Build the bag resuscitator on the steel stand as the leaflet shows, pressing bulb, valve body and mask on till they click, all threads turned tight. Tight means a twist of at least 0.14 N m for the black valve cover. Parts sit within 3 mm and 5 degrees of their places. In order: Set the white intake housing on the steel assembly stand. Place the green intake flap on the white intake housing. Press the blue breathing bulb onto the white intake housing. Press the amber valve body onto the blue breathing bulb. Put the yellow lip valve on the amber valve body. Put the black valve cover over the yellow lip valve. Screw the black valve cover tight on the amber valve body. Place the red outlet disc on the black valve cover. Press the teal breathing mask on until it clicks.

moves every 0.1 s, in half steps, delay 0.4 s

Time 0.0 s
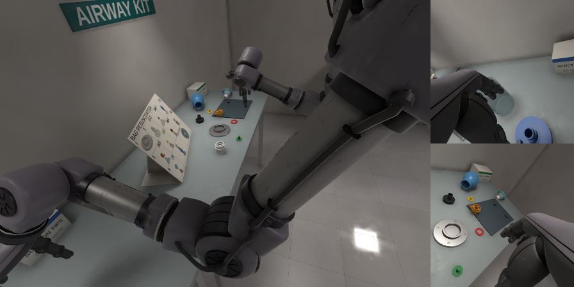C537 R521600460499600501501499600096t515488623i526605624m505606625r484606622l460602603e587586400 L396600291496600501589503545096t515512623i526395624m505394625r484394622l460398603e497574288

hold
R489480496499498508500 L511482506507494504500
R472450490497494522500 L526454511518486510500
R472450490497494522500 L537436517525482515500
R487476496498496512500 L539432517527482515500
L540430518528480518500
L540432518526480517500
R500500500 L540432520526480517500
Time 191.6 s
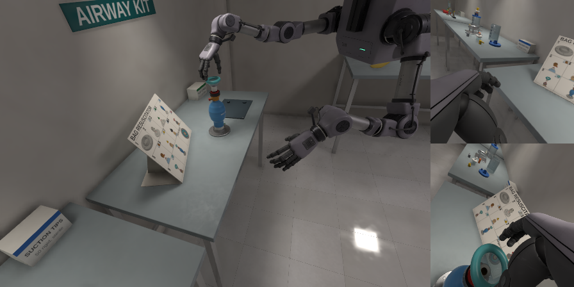C537 R487579497500600500428500431089t515495625i525599626m505598626r489540566l473537560e579549531 L548630403441564549563499578096t515526617i527381616m505381617r483381614l458387595e668626417

R500522500
R500524500
R500520500
hold
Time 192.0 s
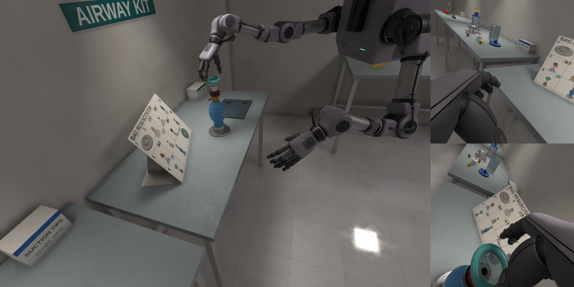C537 R486580496500600500428500431095t515492624i526602626m505601625r489540566l473537560e579549531 L548630403441564549563499578096t515526617i527381616m505381617r483381614l458387595e668626417

hold
hold
Rt500504500i500498500m500496500
Rt500506500i500496500m500495500
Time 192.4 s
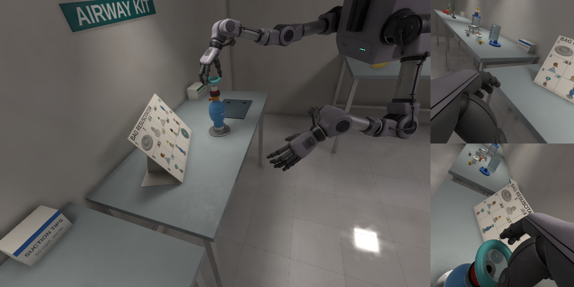C537 R487585496500600500428500431095t515492624i526602626m505601625r489540566l473537560e579552531 L548630403441564549563499578096t515526617i527381616m505381617r483381614l458387595e668626417

Rm500494500
Rt500505500i500497499m500495500
Rt500505500i500496499m500495500
Rt500506500i500496500m500495500
Rt500506500i499494500m500495500
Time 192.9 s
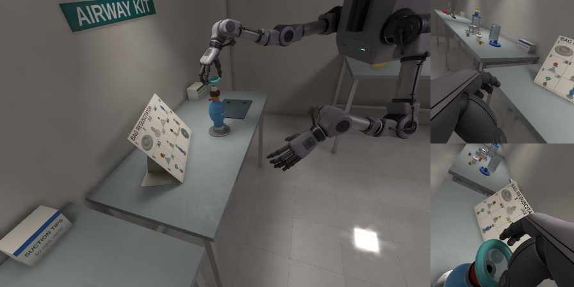C537 R486585496500600500428500431087t515496624i525598626m505598625r489540566l473537560e579553531 L548630403441564549563499578096t515526617i527381616m505381617r483381614l458387595e668626417

Rt500501500i499493500m500495500
Rt500504500i500498500m500499500
Rt501511501i500498501m500498500r500500498l500500498
Rt501518501i500496501m500496500r500500497
Rt501517501i500493501m500493500l500500497
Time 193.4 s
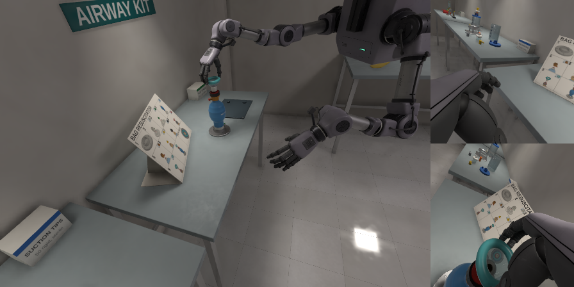C537 R487585496500600500428500431076t515502624i525594625m505592625r489540566l473537560e579553531 L548630403441564549563499578096t515526617i527381616m505381617r483381614l458387595e668626417

R500498500i499491501r500500497
R500496500m500491500r500500497l500500498
R500494500m500492499l500500498
R500492500r500500497l500500498
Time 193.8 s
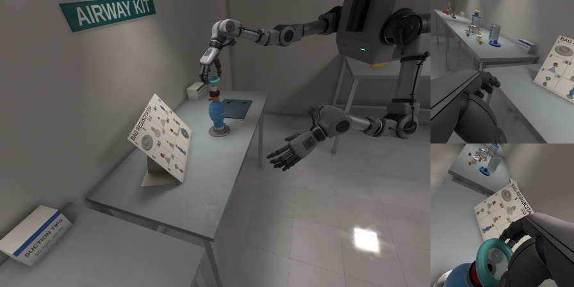C537 R486584496500600500428500431075t515503624i525594625m505591625r489540564l473537558e579553531 L548630403441564549563499578096t515526617i527381616m505381617r483381614l458387595e668626417

R500490500
R500488500r500501497l500501498
hold
hold
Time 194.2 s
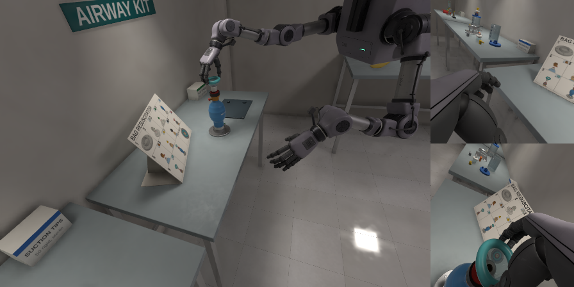C537 R487584496501600500428500431074t515503625i525593626m505591626r489540561l473537556e579552531 L548630403441564549563499578096t515526617i527381616m505381617r483381614l458387595e668626417

R499496499r500501498l500501498
hold
hold
hold
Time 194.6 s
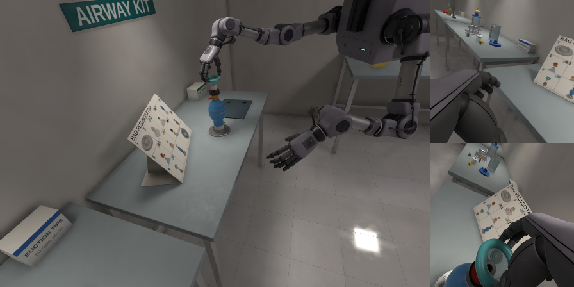C537 R487582496500600500428500431074t515503625i525592626m505590625r488541558l473538553e579551531 L548630403441564549563499578096t515526617i527381616m505381617r483381614l458387595e668626417

R500504500r500501500l500501499
R500508500
R500510500
R499508501
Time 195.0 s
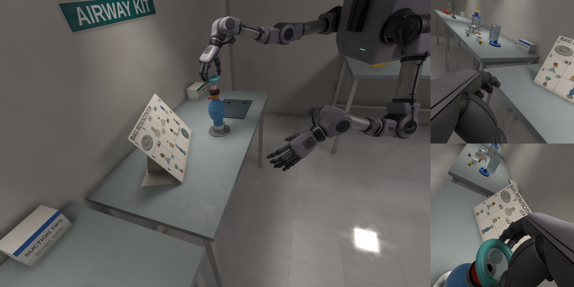C537 R487582496500600500428500431074t515503625i525592626m505590625r488542556l472539552e579550531 L548630403441564549563499578096t515526617i527381616m505381617r483381614l458387595e668626417

hold
hold
hold
hold
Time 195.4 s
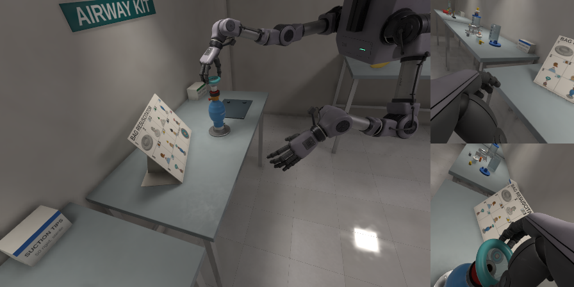C537 R487584496500600500428500431074t515503625i525592626m505590625r488543556l472540551e579552531 L548630403441564549563499578096t515526617i527381616m505381617r483381614l458387595e668626417

hold
R500502500t500508500i500496500m500497500
Rt500499500i500499500m500499500
Ri500501500m500501500
hold
Rt500500501i500502500m500502500
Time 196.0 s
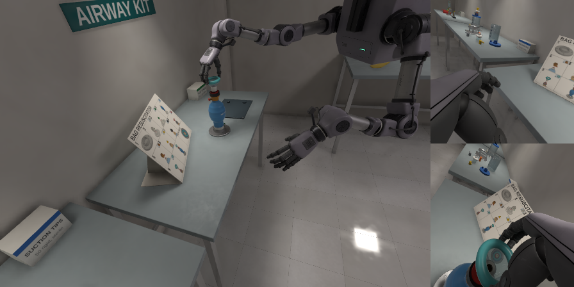C537 R486584496500600500428500431074t515503625i525592626m505590625r488543556l472540551e579552531 L548630403441564549563499578096t515526617i527381616m505381617r483381614l458387595e668626417

hold
Rt500496500i500505500m500505500
Rt500492499i501508500m500510500r500498505l500499504
Rt500489498i501509499m500512500r500497506l501497505
Ri501506499m500510500r500498507l501498506
Rt501495499m500505500r500499505l500499505
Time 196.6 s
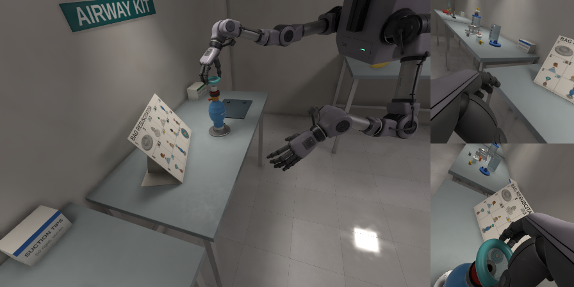C537 R486585496500600500428500431079t515500625i525595626m505593625r488543556l472540551e579553531 L548630403441564549563499578096t515526617i527381616m505381617r483381614l458387595e668626417

Rr500500504
Rl500500502
Rl500500501
R500490500r500500501
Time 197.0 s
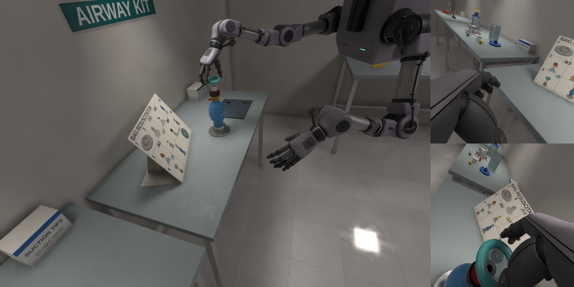C537 R486585496500600500428500431096t514490624i526604625m505605625r489540562l473538556e579553531 L548630403441564549563499578096t515526617i527381616m505381617r483381614l458387595e668626417

R501474501
R508460509495506497500
R520452520488514489500
R532458530481520485500
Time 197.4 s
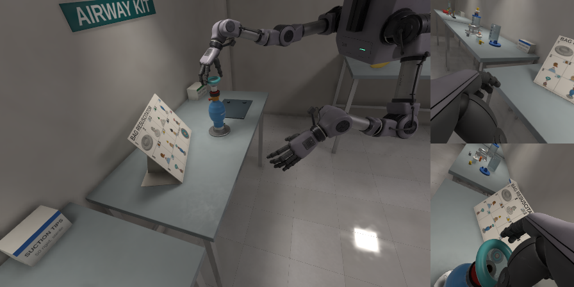C537 R487584496500600500428500431096t515488623i526605624m505606625r489540565l473538559e579553531 L548630403441564549563499578096t515526617i527381616m505381617r483381614l458387595e668626417

R539468538478522485500
R544486544477522483500
R548502545475522484500
R551510548475522487500
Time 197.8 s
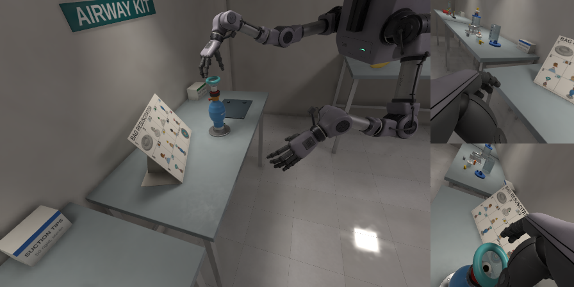C537 R489576499505600494423500436096t515488623i526605624m505606625r489540566l473538559e579554532 L548630403441564549563499578096t515526617i527381616m505381617r483381614l458387595e668626417

R552514550475522487500
R552514550474522486500
R554516548474522486500
R554516548474522486500
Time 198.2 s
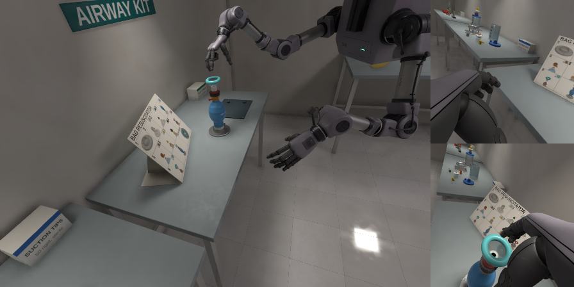C537 R499573507512596475413498450096t515488623i526605624m505606625r489540566l473538559e580570537 L547630403441564549563499578096t515526617i527381616m505381617r483381614l458387595e668626417

R551516548474522486500
R539512538481518488500
R520506520
hold
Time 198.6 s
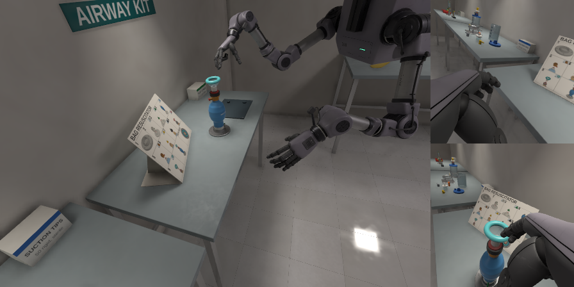C537 R511575517514589456406497465096t515488623i526605624m505606625r489540566l473538559e584588545 L547630403441564549563499578096t515526617i527381616m505381617r483381614l458387595e668626417

hold
hold
hold
hold
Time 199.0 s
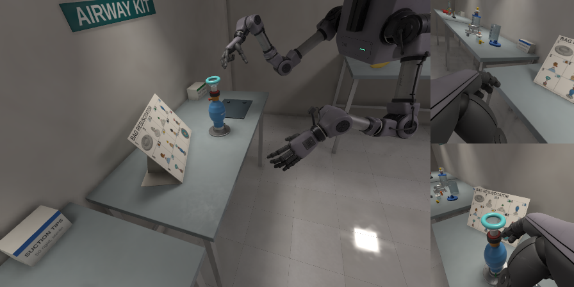C537 R518577523514582445403500475096t515488623i526605624m505606625r489540566l473538559e589598554 L548630403441564549563499578096t515526617i527381616m505381617r483381614l458387595e668626417

hold
hold
hold
hold
